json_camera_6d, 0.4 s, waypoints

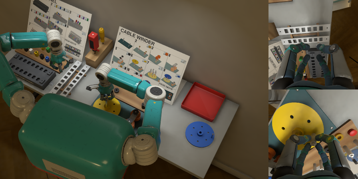R -147 39 1932, -1 58 82, 50 -70 50, 19, tips 0 -16 123, 16 0 123, 0 16 123, -16 0 123. L -384 -117 1894, -1 58 82, 18 80 -57, 28, tips 0 21 123, 21 0 123, 0 -21 123, -21 0 123. Base. Camera 1675, 1 -57 -82
{"right": {"position": [-0.147, 0.039, 1.932], "rotation": [-0.865, -0.412, 0.286, 0.502, -0.705, 0.502], "gripper": 0.019, "thumb": [0.000, -0.016, 0.123], "index": [0.016, 0.000, 0.123], "middle": [0.000, 0.016, 0.123], "ring": [-0.016, 0.000, 0.123]}, "left": {"position": [-0.384, -0.117, 1.894], "rotation": [0.983, -0.144, 0.117, 0.185, 0.803, -0.566], "gripper": 0.028, "thumb": [0.000, 0.021, 0.123], "index": [0.021, 0.000, 0.123], "middle": [0.000, -0.021, 0.123], "ring": [-0.021, 0.000, 0.123]}, "base": [0.000, 0.000, 0.000]}

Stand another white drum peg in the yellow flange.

{"right": {"position": [-0.142, 0.011, 1.897], "rotation": [-0.876, -0.397, 0.275, 0.483, -0.713, 0.509], "gripper": 0.027, "thumb": [0.000, -0.019, 0.123], "index": [0.020, 0.000, 0.123], "middle": [0.000, 0.021, 0.123], "ring": [-0.020, 0.000, 0.123]}, "left": {"position": [-0.384, -0.117, 1.893], "rotation": [0.983, -0.144, 0.117, 0.185, 0.803, -0.566], "gripper": 0.028, "thumb": [0.000, 0.020, 0.123], "index": [0.021, 0.000, 0.123], "middle": [0.000, -0.021, 0.123], "ring": [-0.021, 0.000, 0.123]}, "base": [0.000, 0.000, 0.000]}
